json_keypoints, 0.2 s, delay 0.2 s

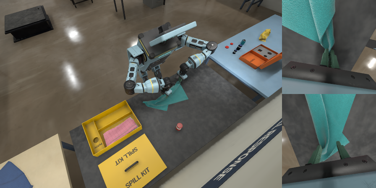R 446 -181 918, -1 -1 -100, 98 20 -1, 48. L 343 128 826, -1 1 -100, -100 1 1, 5. Base. Camera 902 -655 1973, -48 24 -85, 52 85 -6
{"right": {"points": [446.9, -179.9, 1038.4, 412.1, -187.2, 918.8, 478.9, -173.8, 918.0]}, "left": {"points": [344.5, 126.5, 946.0, 330.6, 127.8, 826.1, 355.8, 127.5, 825.8]}, "base": [0.0, 0.0, 0.000]}

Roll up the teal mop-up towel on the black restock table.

{"right": {"points": [486.6, -85.5, 1050.9, 452.2, -96.6, 931.0, 520.9, -74.4, 930.9]}, "left": {"points": [344.8, 126.4, 946.0, 330.7, 127.6, 826.2, 355.8, 127.3, 825.8]}, "base": [0.0, -0.1, 0.000]}
